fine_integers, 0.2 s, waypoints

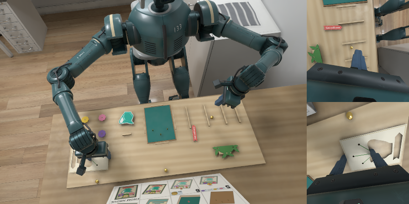R 552 -356 19, 0 0 -100, -9 -100 0, 71. L 439 170 107, -12 -29 -95, -92 39 0, 0. Base. Camera 821 -126 851, -51 3 -86, 16 99 -5
55222,-35596,1950,31377,-1491,11,7136,43885,16976,10657,15808,-23887,2509,0,0,0,0

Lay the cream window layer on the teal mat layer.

55222,-35599,3650,31396,-1496,8,5996,43879,16979,10668,15809,-23889,2512,7,-21,-5,-1
